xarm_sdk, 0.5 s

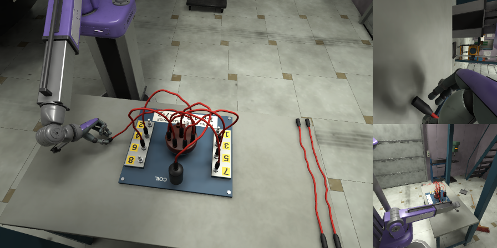R 601 247 29, -5 69 -72, -96 -22 -15, 27, tips 15 26 122, 24 68 123, 6 68 122, -8 31 78, -18 32 70. Base. Camera 1041 622 823, -57 -5 -82, -12 99 2
arm.set_servo_cartesian([601.0, 246.6, 28.7, -168.2, 42.6, -68.9])
arm.set_gripper_position(245)
arm.move_thumb(14.9, 26.5, 122.0)
arm.move_index(24.1, 68.5, 122.5)
arm.move_middle(6.1, 68.2, 122.5)
arm.move_ring(-8.3, 31.1, 78.3)
arm.move_little(-18.0, 32.1, 70.0)
base.move(0.0, 0.0, 0.0)

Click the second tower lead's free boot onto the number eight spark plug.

arm.set_servo_cartesian([597.3, 242.0, 57.0, -168.3, 42.6, -68.9])
arm.move_thumb(14.8, 26.6, 122.0)
arm.move_index(24.3, 68.1, 123.0)
arm.move_middle(6.1, 68.0, 122.5)
arm.move_ring(-8.3, 31.1, 78.1)
arm.move_little(-17.8, 32.3, 70.3)
